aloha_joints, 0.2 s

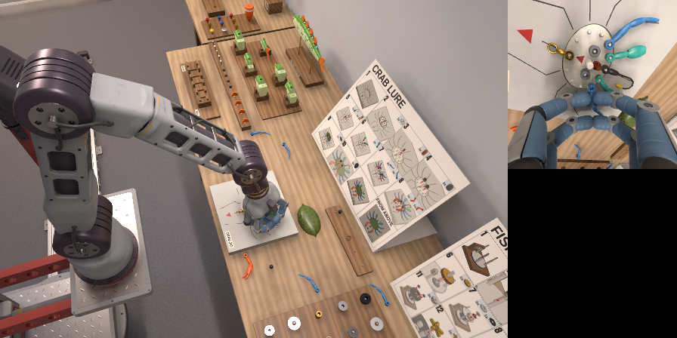R joints 8 9 127 -8 32 -28, 764 -84 30, 21 -11 -97, 88 45 14, 2, tips 18 -9 130, 18 9 130, -18 6 129, -18 -6 129. Torso joints 242. Camera 577 -514 929, 18 55 -82, 95 -30 1
[0.143, 0.155, 2.215, -0.148, 0.551, -0.484, 0.02, 0.018, -0.009, 0.130, 0.018, 0.009, 0.130, -0.018, 0.006, 0.129, -0.018, -0.006, 0.129, 0.242]

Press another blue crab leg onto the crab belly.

[0.143, 0.162, 2.220, -0.151, 0.540, -0.480, 0.00, 0.018, -0.006, 0.128, 0.018, 0.004, 0.128, -0.018, 0.002, 0.127, -0.018, -0.002, 0.127, 0.242]
